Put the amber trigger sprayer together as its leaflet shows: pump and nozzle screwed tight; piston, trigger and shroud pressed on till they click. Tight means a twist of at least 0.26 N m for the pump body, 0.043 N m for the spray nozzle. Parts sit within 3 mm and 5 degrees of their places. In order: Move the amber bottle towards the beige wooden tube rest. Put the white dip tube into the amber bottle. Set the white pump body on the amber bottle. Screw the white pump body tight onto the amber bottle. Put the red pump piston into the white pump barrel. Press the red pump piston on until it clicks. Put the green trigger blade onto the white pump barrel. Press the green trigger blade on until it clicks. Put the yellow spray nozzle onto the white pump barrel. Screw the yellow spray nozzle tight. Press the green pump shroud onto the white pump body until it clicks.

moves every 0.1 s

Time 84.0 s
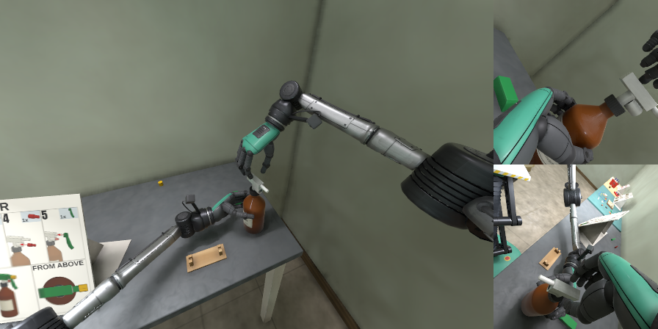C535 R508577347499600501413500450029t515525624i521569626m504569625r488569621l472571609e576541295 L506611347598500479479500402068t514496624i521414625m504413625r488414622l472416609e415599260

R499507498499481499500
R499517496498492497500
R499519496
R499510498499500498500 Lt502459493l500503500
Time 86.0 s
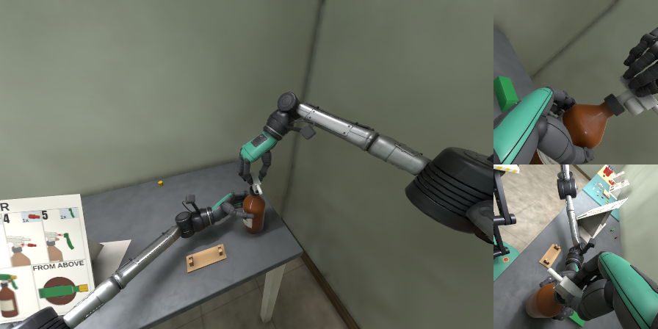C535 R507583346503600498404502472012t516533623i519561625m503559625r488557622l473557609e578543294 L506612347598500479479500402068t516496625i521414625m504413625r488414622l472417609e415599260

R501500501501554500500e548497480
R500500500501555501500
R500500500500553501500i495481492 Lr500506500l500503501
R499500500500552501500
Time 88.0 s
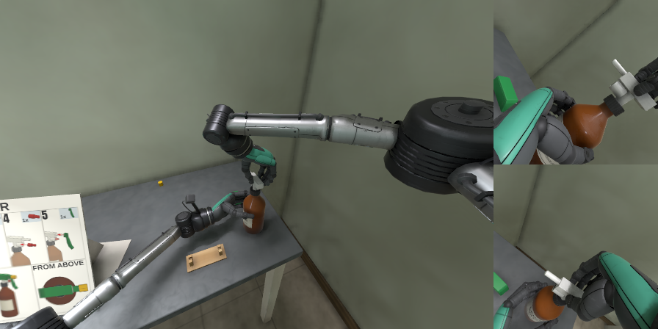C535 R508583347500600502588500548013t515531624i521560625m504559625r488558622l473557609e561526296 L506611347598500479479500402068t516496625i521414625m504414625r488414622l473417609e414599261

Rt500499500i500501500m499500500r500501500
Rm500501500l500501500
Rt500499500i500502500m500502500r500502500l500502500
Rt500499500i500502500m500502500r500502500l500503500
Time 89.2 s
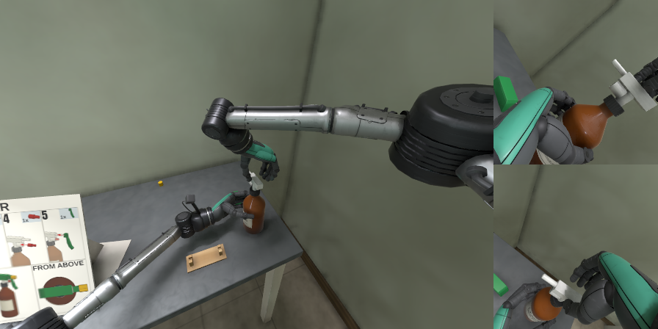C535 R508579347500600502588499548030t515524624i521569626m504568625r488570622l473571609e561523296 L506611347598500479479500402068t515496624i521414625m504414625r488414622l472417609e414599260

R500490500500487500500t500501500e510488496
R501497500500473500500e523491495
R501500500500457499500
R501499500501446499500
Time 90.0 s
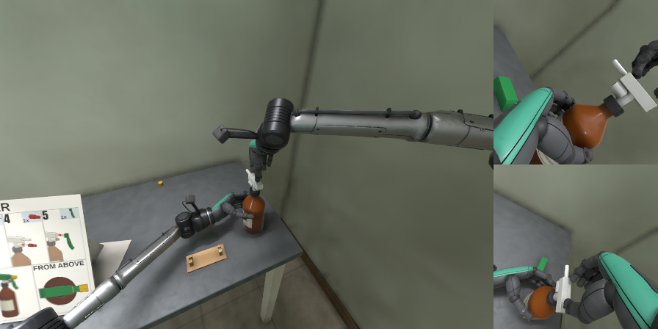C535 R508578347500600500480500598029t515525624i521569626m504568625r488570622l473571609e589522288 L506612347598500479479500402068t515496624i521414625m504414625r488414622l472417609e415599261

R500499500501447500500e528514486
R500500500501450500500
R500500501500451501500
R500500501500452501500
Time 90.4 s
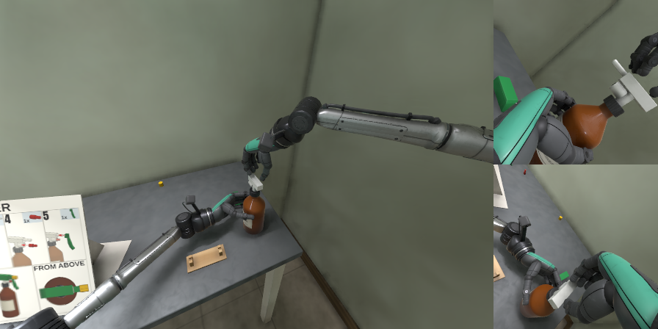C535 R508578347500600501421500561029t515525624i521569626m504568625r488570622l473571609e597529285 L506612347598500479479500402068t515496624i521414625m504414625r488414622l472417609e415599261

R500500501500450500500
R500500500500449500500
R500500500500446500500
R499500500500444500500
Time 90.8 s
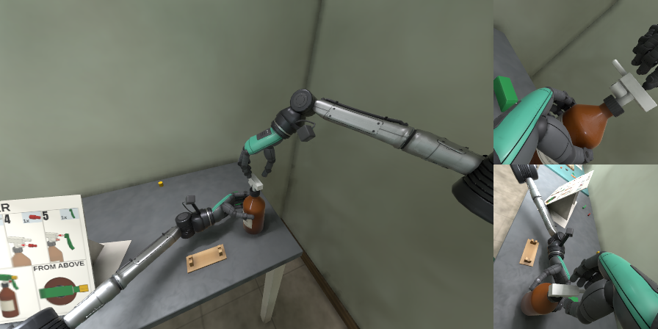C535 R508578347500600502400500492029t515525624i521569626m504568625r488570622l473571609e589538289 L506612347598500479479500402068t515496624i521414625m504414625r488414622l472417609e415599260

R499500500500453500500 Ll501503501
R499500500499467500500
R500508498499482498500
R499518496498493497500
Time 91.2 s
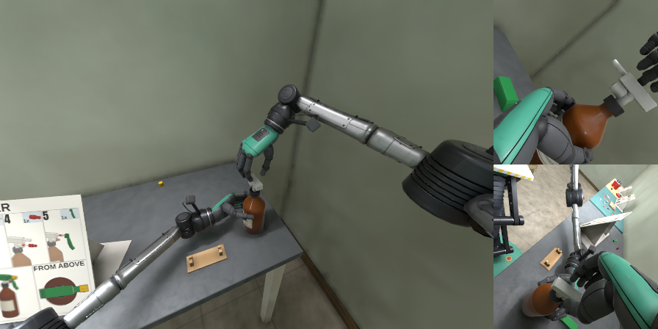C535 R508580347501600501412501452029t515525624i521569626m504568625r488570622l473571609e576540295 L506612347598500479479500402068t515496624i521414625m504413625r488414622l473417609e415599260

R500519497
R500509499499500499500e499500501
R500502500
Ri500498500m500499500r500498500l500499500
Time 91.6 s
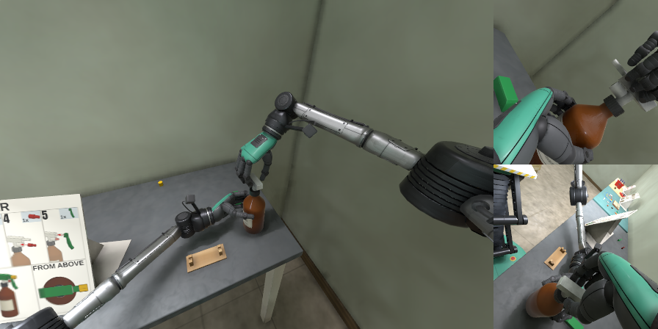C535 R508584346502600499412501452029t515525624i521569626m504568625r488570622l473571609e575540295 L506612347598500479479500402068t515496624i521414625m504414625r488414622l473417609e415599260

Rt500504500i500494500m500495500r500494500l500495500
hold
Ri500494499m500495500r500494500l500495500
Rt500503500i500499499m500495500r500494500l500495500
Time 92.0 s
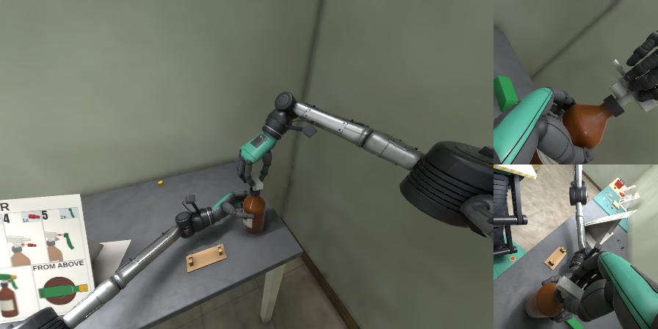C535 R508584346502600499412501452019t515529624i521563626m504563625r488562622l473565609e575540295 L506612347598500479479500402068t515496624i521414625m504413625r488414622l473417609e415599260

Rt500503501m500495500r500494500l500495500
Rt500503500m501500500r500494499l500495500
Rt500501499m500498499r500498499
Rt501515495i499493498m500494498r500497499
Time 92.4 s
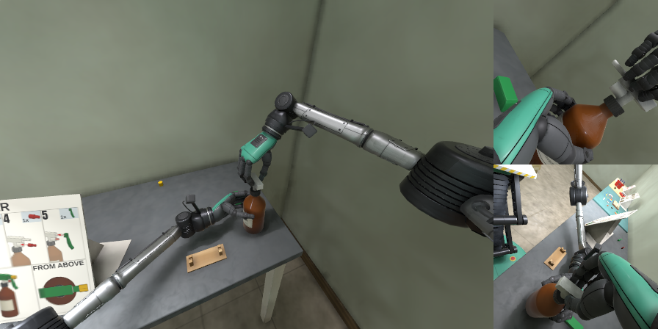C535 R508584346502600499412501452017t516531624i521564625m504561625r487559622l473559609e575540295 L506612347598500479479500402068t515496624i521414625m504413625r488414622l473417609e415599261

Rt502528488i499485495m500490496r501495498
Rt504534484i499482493m501489495r501494498
R500499500500509500500m501489495r501494498
R500499500500522500500t503532485i500482493m501488495l500499500 Lt500459493m501513497r500505499l500503500
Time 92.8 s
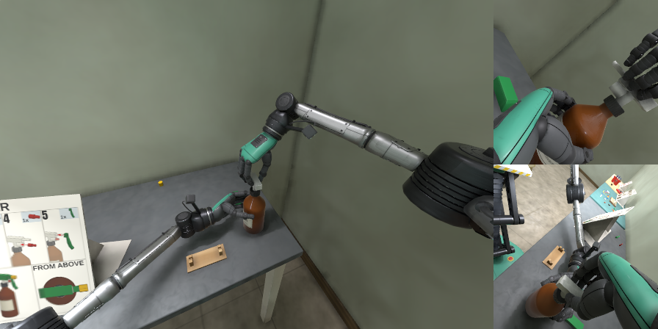C535 R508584346502600499409501459012t517534623i520563625m504560625r488558622l473559609e576541295 L506612347598500479479500402068t515496624i521414625m504413625r488414622l473417609e415599260

R500499500500537500500t502532485i500481493
R501499500500547500500e541495483
R501500500500552500500
R500500500500553501500e530481484
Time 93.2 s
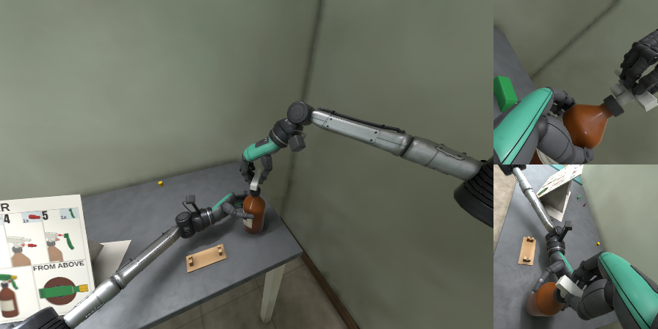C535 R508584347502600498403502523012t517533623i522562625m504560625r488558622l472558609e590539289 L506612347598500479479500402068t515496624i521414625m504414625r488414622l473417609e414599261

R499500500500551501500
R499500501501549501500
R499500501501549500500e503486497
R500500501500551500500
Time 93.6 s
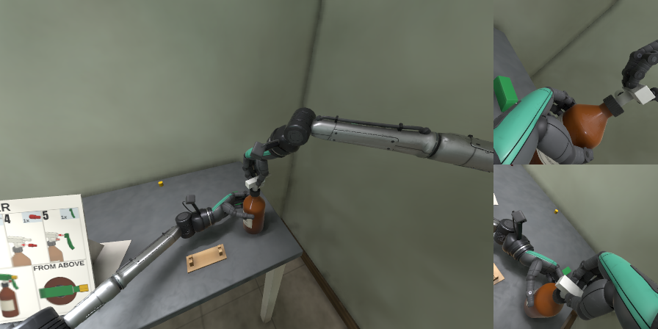C535 R508584347500600498441501580012t517533623i522562625m504560625r488558622l472558609e596531285 L506612347598500479479500402068t515496624i521414625m504414625r488414622l472417609e415599261

R500500501500553500500
R500500501501555500500
R500500501501555500500t501533484i498482493
R500500501500555500500
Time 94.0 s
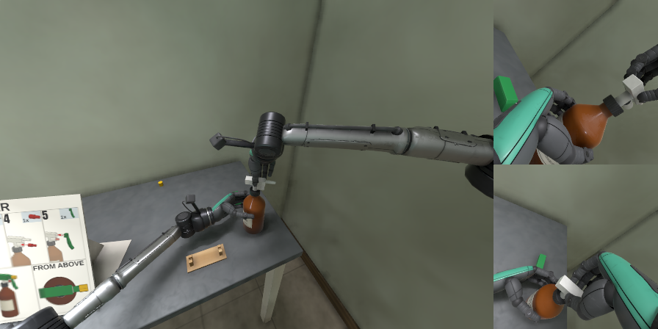C535 R508584347498600500512500599012t517533623i520562625m504560625r488557622l472558609e587528290 L506612347598500479479500402068t515496624i521414625m504413625r488414622l472417609e415599261

R500500501500555499500e453493517
R501500501500555499500
R501500500500551499500e452500512 Lr500506500l500504501
R501500499499544499500t500532485e461500507
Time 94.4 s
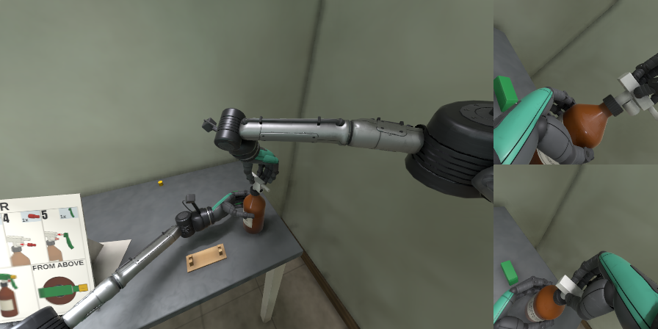C535 R508583347499600502576500566012t517533623i520562625m504560625r488557622l472558609e569527295 L506611347598500479479500402068t516496625i521414625m504414625r487414622l472418609e414598261

R501500499499532499500e468494504
R501500500499517499500 Ll500502500
hold
hold
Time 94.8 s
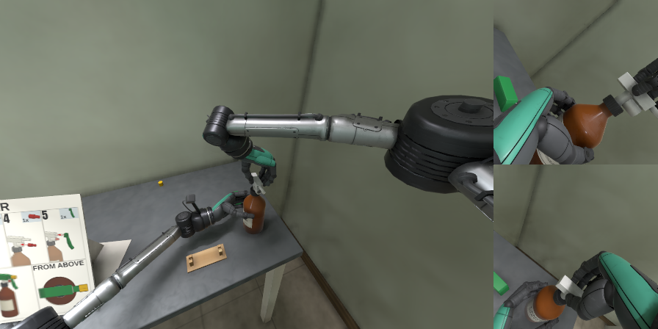C535 R508583347500600502588499548012t516533623i520562625m504560625r488557622l472558609e561526296 L506612347598500479479500402067t516496625i521414625m504414625r487414622l472417609e415599261

hold
R500500500500503500500e496497501
R500500500500507500500e493495499
R500500500500508500500
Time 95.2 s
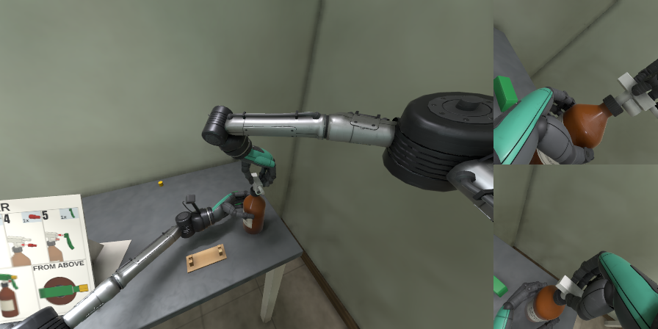C535 R508583347500600502591499542012t516533623i520562625m504560625r488557622l472558609e560525296 L506612347598500479479500402067t516496625i521414625m504414625r487414622l472417609e415598261

R500500500500508500500e492494499
R500500500500508500500
R501500500500508500500t499532485e492494499 Lt497459493l500503501
hold
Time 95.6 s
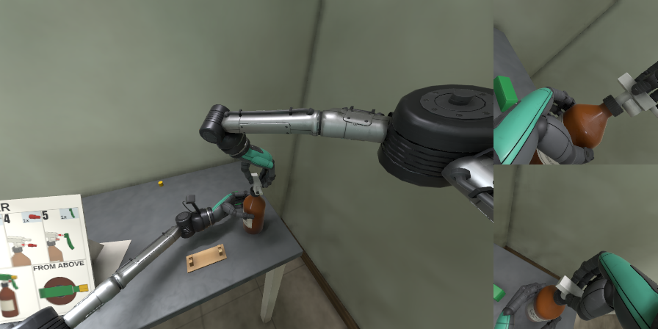C535 R508583347500600502594500533012t515533623i520562625m504560625r488558622l472558609e557523296 L506612347598500479479500402067t516496625i521414625m504414625r487414622l472417610e415598261

R500500500500502500500
Lr501506500l500502500
hold
hold
Le506505495
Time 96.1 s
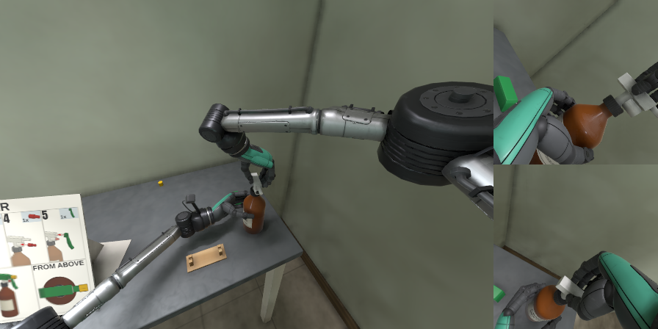C535 R508583347500600502595500532012t515533623i520562625m504560626r488558622l472558609e557522296 L506612347598500479479500402067t516496624i521414625m504414625r488414622l473417609e414599261

L500500500e512509492
Le516511490
L500500500501499500500e516511489
L500500499501496500500e513511485
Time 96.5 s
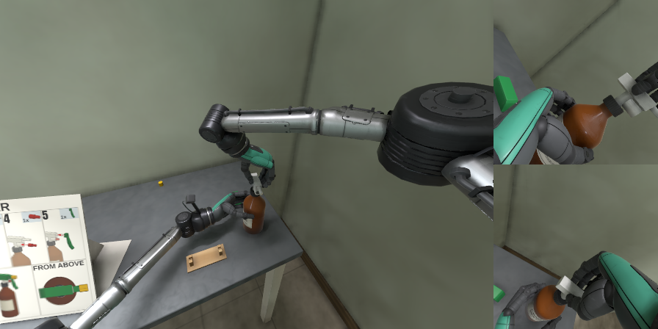C535 R508583347500600502595500532012t515533623i520562625m504560626r488558622l472558609e557523296 L506612347598500479479500402067t516496624i521414625m504414625r488414622l473417609e420602257

L500500498500492500500e507509482
L499500498500489500500
L499500498500489499500
L499500498500489499500
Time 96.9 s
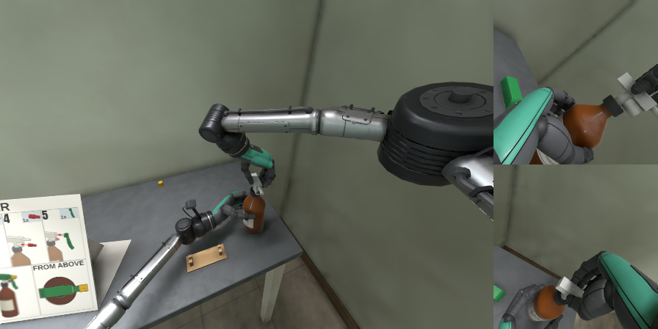C535 R508583347500600502595500532013t514533623i520561625m504560626r487559622l472558609e557523296 L506612347600500492492500400067t515496624i521414625m504414625r488414622l473417609e421605250

L500500498500489500500
L500500498501489500500
L500500498501490500500
Rt504533485i501485494m501488494r501491497 L500500499500492500500
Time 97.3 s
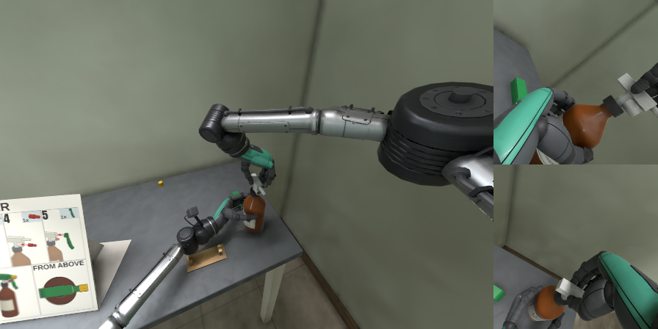C535 R508583347500600502595500533013t512532623i520560624m504560626r487561623l472558609e557523296 L506612347600500506506500400067t515496624i521414625m504414625r488414622l472417609e422607244

L500500499500494500500
L500500500500495500500
L500501500500496500500
Rt505533485i498487495r501490496 L500501499500496500500
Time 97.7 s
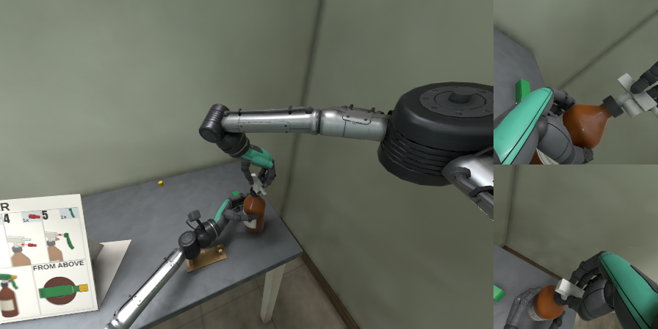C535 R508583347500600502595500533013t513532624i522560624m504560626r487561623l472558609e557523296 L506612347599500513513500401067t515496624i521414625m505414625r488414622l472417609e422607242

R500500500500500500500 L500500500500500500500
hold
hold
Rt506533485i500486494r501491496
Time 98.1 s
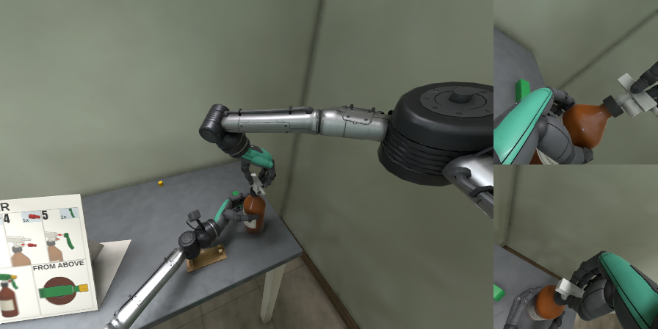C535 R508583347500600502594500533013t513532624i521560625m504560626r487561622l472558609e557523296 L506612347599500512512500401067t515496624i521414625m505414625r488414622l472417609e422607242

hold
hold
Rr500492497 L500500499500497500500
L500500499500494500500
L501500498500492500500
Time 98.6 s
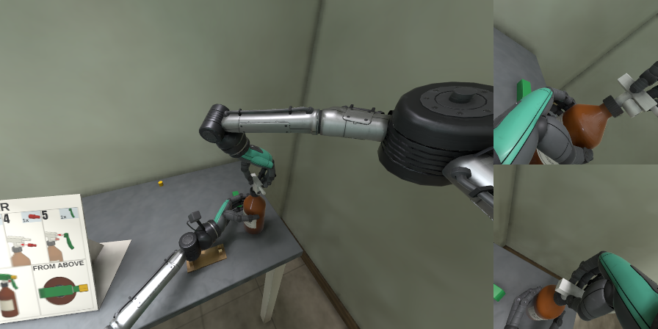C535 R508584347500600502594500533013t513532624i522560624m504560625r487561622l472558609e557523296 L506612347599500516516499401067t515496624i521414625m505414625r488414622l472417609e422607241

Rt507534485 L501500498500492500500
L500500498500491500500
L500500499500491500500
L500500499
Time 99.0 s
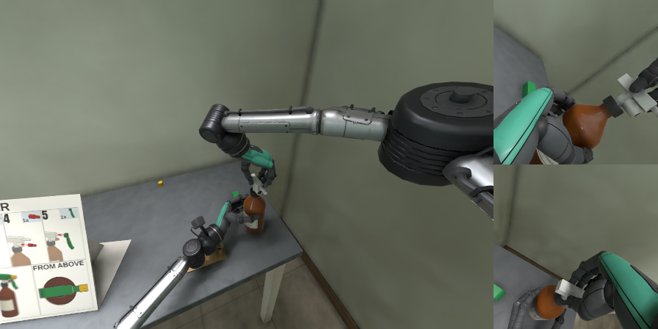C535 R508584347500600502594500534013t512532624i522559624m504561626r487562622l472558609e557523296 L506611346596500526526499404067t514496624i521414625m505414625r488414622l472417609e422608239

L500500499500497500500t500459493m500512498r500506499l500504501
Rt510534484i498488495
L500500500
Rt509530487i499490496m500489495r501492497 Ll500503500
